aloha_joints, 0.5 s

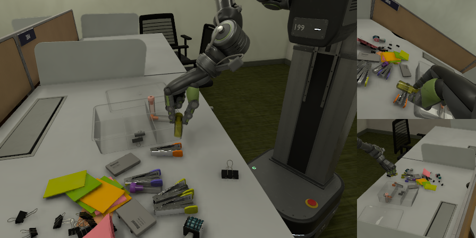R joints 113 11 44 83 -107 -59 124, 609 -30 97, 18 11 -98, 76 -65 7, 6, tips 17 35 113, 19 64 113, 6 50 64, -12 47 57, -26 45 52. Torso joints 653. Camera 912 377 381, -52 -70 -49, -79 61 -3
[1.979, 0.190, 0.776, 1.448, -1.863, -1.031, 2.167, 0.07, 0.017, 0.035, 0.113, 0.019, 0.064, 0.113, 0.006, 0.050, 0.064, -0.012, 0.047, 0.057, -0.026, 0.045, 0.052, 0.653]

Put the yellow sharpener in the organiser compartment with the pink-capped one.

[2.051, 0.227, 0.714, 1.446, -1.707, -1.301, 1.944, 0.00, 0.019, 0.045, 0.110, 0.020, 0.056, 0.111, 0.006, 0.050, 0.062, -0.012, 0.048, 0.055, -0.026, 0.046, 0.051, 0.653]
